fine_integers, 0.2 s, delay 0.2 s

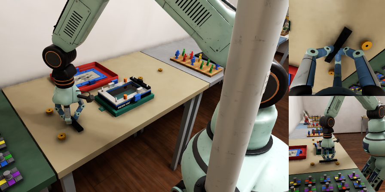R 427 263 21, 0 1 -100, 0 100 1, 7, tips 0 -16 146, 5 8 142, -6 8 142. Base. Camera -133 478 509, 57 -61 -55, -69 -72 8
42680,26338,2127,44,31410,85,749,0,-1636,14570,528,751,14250,-601,761,14227,0,0,0

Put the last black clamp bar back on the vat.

42700,26235,5400,45,31410,85,919,0,884,13062,-770,-1259,12847,797,-1149,12925,0,-3,0
